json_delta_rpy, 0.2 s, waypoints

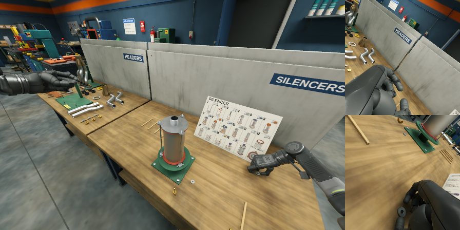R 426 -499 -4, 1 0 -100, 28 96 0, 17, tips 17 24 106, 17 69 107, 6 43 74, -10 40 66, -21 39 60. L 591 311 470, 32 -88 -34, -94 -34 0, 7, tips 18 -31 107, 18 -63 108, 7 -44 74, -10 -40 66, -22 -39 59. Base. Head -5 31. Camera 107 -8 628, 82 -7 -56, -9 -100 0

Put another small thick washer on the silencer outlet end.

{"right": {"position": {"x": -0.3, "y": -0.7, "z": -0.9}, "rotation": {"roll": -0.1, "pitch": 0.1, "yaw": 0.0}, "grip": 0.10, "thumb": {"thumb_x": 0.0, "thumb_y": 4.9, "thumb_z": 0.0}, "index": {"index_x": 0.0, "index_y": -5.0, "index_z": 0.0}, "middle": {"middle_x": 0.0, "middle_y": 0.3, "middle_z": -0.8}, "ring": {"ring_x": -0.1, "ring_y": 0.1, "ring_z": -0.3}, "little": {"little_x": 0.0, "little_y": 0.2, "little_z": -0.2}}, "left": {"position": {"x": 0.0, "y": -0.1, "z": 0.0}, "rotation": {"roll": -0.1, "pitch": 0.0, "yaw": 0.0}, "thumb": {"thumb_x": -0.2, "thumb_y": 0.5, "thumb_z": 0.2}, "index": {"index_x": 0.7, "index_y": -0.4, "index_z": 0.2}, "middle": {"middle_x": 0.0, "middle_y": 0.0, "middle_z": 0.1}, "ring": {"ring_x": 0.0, "ring_y": 0.0, "ring_z": -0.4}, "little": {"little_x": 0.2, "little_y": -0.1, "little_z": 0.0}}, "base": {"forward": -0.2, "left": 0.1, "turn_left": 0.0}, "head": {"pan": 0.1, "tilt": 0.0}}
